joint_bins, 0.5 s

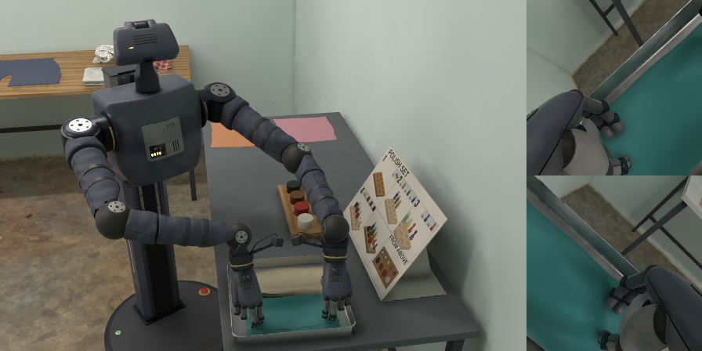R joints 77 11 -99 75 49 -76 96, 610 -20 23, -10 6 -99, 92 -38 -12, 26, tips 15 26 125, 23 68 125, 7 68 126, -10 41 66, -21 39 59. L joints 68 20 -73 45 78 -53 -17, 709 156 23, -10 6 -99, -80 59 12, 27, tips 15 -26 125, 24 -67 126, 6 -67 125, -10 -40 66, -22 -39 60. Torso joints 668. Base. Camera 1492 -609 1070, -70 50 -50, 58 81 -1

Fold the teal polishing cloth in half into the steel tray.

130 129 130 130 129 126 127 70 128 128 128 128 128 128 128 128 128 128 128 128 128 128 128 130 129 129 130 127 125 130 71 128 128 128 127 128 128 128 128 128 128 128 128 128 128 128 128 128 128 128
